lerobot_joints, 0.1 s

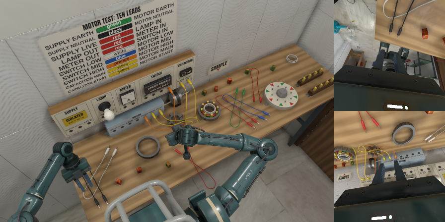R joints 118 74 -95 132 80 -83 58, 426 -278 243, 58 -1 -82, -1 100 -1, 26. L joints 96 31 -96 77 124 -109 -124, 430 156 150, -57 -6 -82, 10 -100 1, 26. Torso joints 367. Base. Camera -73 21 1288, 49 -27 -83, -48 -87 -1
{"right_j1.pos": 118.2, "right_j2.pos": 74.0, "right_j3.pos": -95.2, "right_j4.pos": 132.4, "right_j5.pos": 80.2, "right_j6.pos": -82.8, "right_j7.pos": 58.4, "right_grip.pos": 24, "left_j1.pos": 96.0, "left_j2.pos": 30.9, "left_j3.pos": -96.1, "left_j4.pos": 77.3, "left_j5.pos": 124.1, "left_j6.pos": -108.8, "left_j7.pos": -124.1, "left_grip.pos": 24, "t1.pos": 366.5, "forward.pos": 0.0, "left.pos": 0.0, "turn_left.pos": 0.0}

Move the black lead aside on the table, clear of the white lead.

{"right_j1.pos": 118.0, "right_j2.pos": 73.3, "right_j3.pos": -95.1, "right_j4.pos": 132.3, "right_j5.pos": 80.1, "right_j6.pos": -82.9, "right_j7.pos": 59.1, "right_grip.pos": 24, "left_j1.pos": 92.3, "left_j2.pos": 30.3, "left_j3.pos": -96.6, "left_j4.pos": 72.2, "left_j5.pos": 121.1, "left_j6.pos": -106.9, "left_j7.pos": -126.7, "left_grip.pos": 24, "t1.pos": 366.5, "forward.pos": 0.0, "left.pos": 0.0, "turn_left.pos": 0.0}
